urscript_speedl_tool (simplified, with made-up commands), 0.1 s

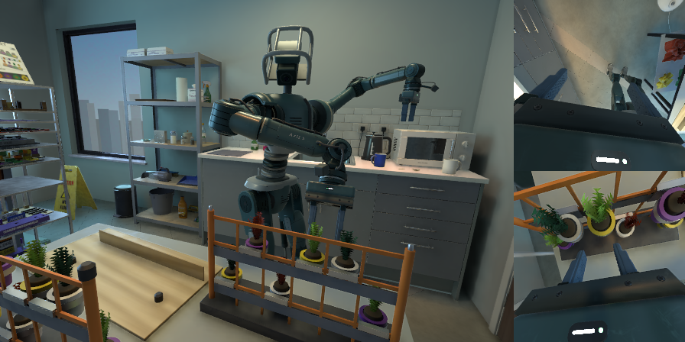R 165 270 548, -19 87 -44, -92 -1 38, 50. L 695 -3 1187, 0 100 0, -70 0 -71, 110. Base. Camera 482, 1 22 98, 100 -3 0

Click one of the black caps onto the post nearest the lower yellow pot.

right: speedl(in_tool([-0.057, 0.268, 0.031, 0.00, -0.29, -0.10]), a=5)
right: rq_move(139)
left: speedl(in_tool([0.000, 0.000, 0.000, 0.00, 0.00, 0.00]), a=5)
left: rq_move(0)
set_base([0.000, 0.000, 0.00])
